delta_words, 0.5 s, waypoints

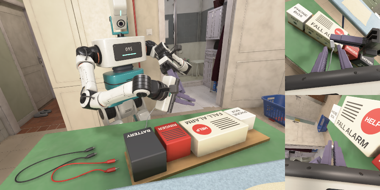R 187 258 538, 78 48 41, -34 87 -37, 7. L 156 225 598, 23 68 -70, -56 -50 -67, 32. Base. Camera 410, -3 36 93, 100 9 0

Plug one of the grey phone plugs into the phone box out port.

R right 0 close 7 L right 10 down 29 near 31 ccw 1 tipleft 1 B500500500
